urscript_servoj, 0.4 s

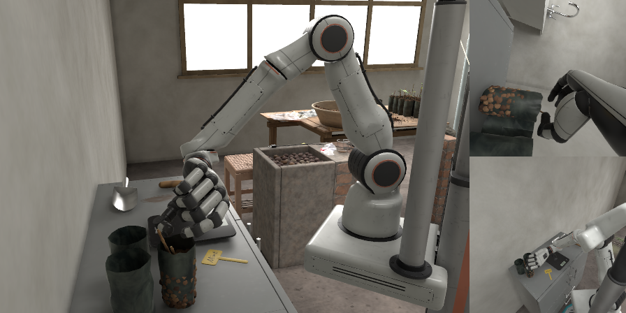R joints -35 19 118 -61 -101 8, 324 520 951, 7 95 -32, -96 15 25, 18, tips 24 39 155, 24 94 156, 9 62 105, -14 57 94, -31 55 85. Torso joints 384. Camera -86 990 1297, 48 -82 -30, -87 -50 -1
servoj([-0.6033, 0.3319, 2.0588, -1.0572, -1.7597, 0.1313])
rq_move(221)
set_thumb([0.024, 0.039, 0.155])
set_index([0.024, 0.094, 0.156])
set_middle([0.009, 0.062, 0.105])
set_ring([-0.014, 0.057, 0.094])
set_little([-0.031, 0.055, 0.085])
set_torso([0.384])

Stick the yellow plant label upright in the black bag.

servoj([-0.4973, 0.2137, 2.1539, -1.1419, -1.8220, 0.3113])
rq_move(222)
set_little([-0.030, 0.056, 0.084])
